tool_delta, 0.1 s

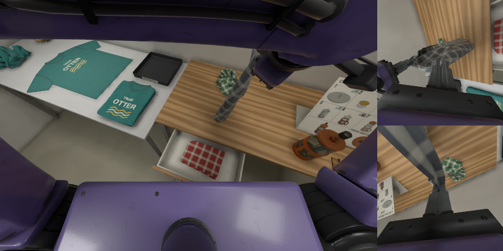R 263 223 471, 9 97 22, -78 -7 63, 3. L 190 198 246, 34 76 55, -65 61 -44, 5. Base. Head 0 62. Camera 1522, 0 88 47, 100 0 0

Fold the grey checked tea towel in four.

R500500500500500500497 L501498498499500480495
